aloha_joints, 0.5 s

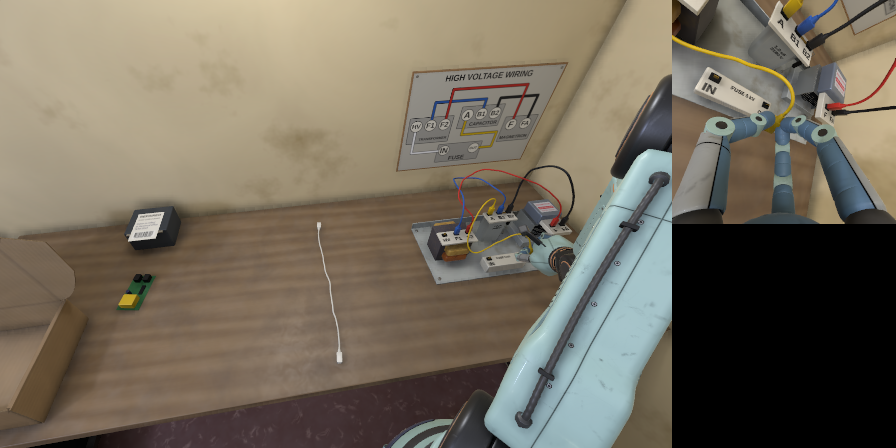R joints 77 39 121 -41 -40 82, 191 -559 123, 50 -60 -62, -47 -79 39, 4, tips 0 -20 145, 3 2 145, -6 1 147. Torso joints 289. Base. Head -33 45. Camera 39 165 742, 59 -39 -71, -55 -83 0
[1.346, 0.680, 2.114, -0.720, -0.694, 1.438, 0.03, 0.000, -0.020, 0.145, 0.003, 0.002, 0.145, -0.006, 0.001, 0.147, 0.289, 0.000, 0.000, 0.000, -0.584, 0.789]

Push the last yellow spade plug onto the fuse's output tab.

[1.432, 0.871, 1.960, -0.945, -1.030, 1.688, 0.28, 0.000, 0.009, 0.127, -0.033, -0.019, 0.106, 0.033, -0.019, 0.106, 0.289, 0.000, 0.000, 0.000, -0.582, 0.789]
